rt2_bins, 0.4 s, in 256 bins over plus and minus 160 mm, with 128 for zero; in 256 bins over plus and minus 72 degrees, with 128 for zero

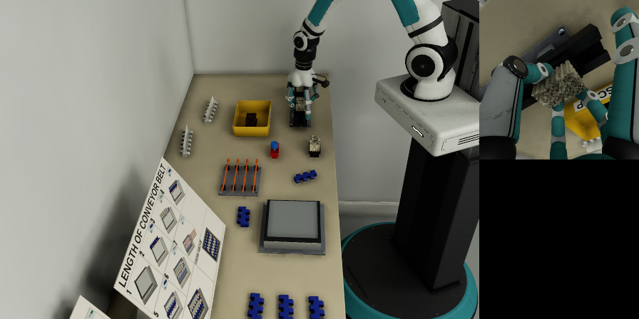R 316 -352 75, 9 0 -100, 92 -39 8, 32, tips 0 -27 146, 89 -29 145, 15 18 146, -15 17 147, -89 -29 145. Base. Camera 942 1064 1056, -20 -75 -62, -95 31 -6

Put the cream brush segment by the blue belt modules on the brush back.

0 109 86 128 128 128 128 227 128 128 128 128 128 128 127 129 128 128 128 128 128 128 128 128 128 128
